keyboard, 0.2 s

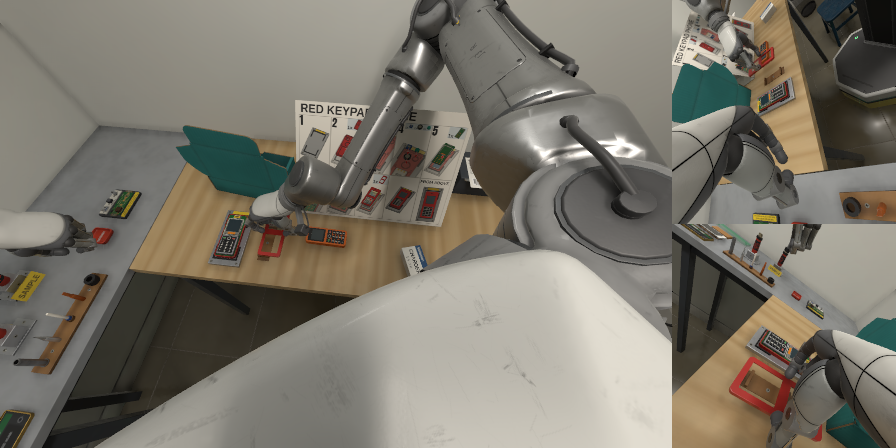R -158 574 302, -3 100 -3, -99 -2 15, 29, tips 14 18 124, 17 80 124, 7 47 72, -11 45 64. L -541 485 213, -30 94 16, -91 -24 -33, 2, tips 17 -37 122, 19 -64 124, 7 -47 81, -11 -43 71. Base. Head -29 60. Camera 1442, 0 87 50, 100 0 0

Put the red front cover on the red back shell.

R> a53 w3 i1 e1 x15
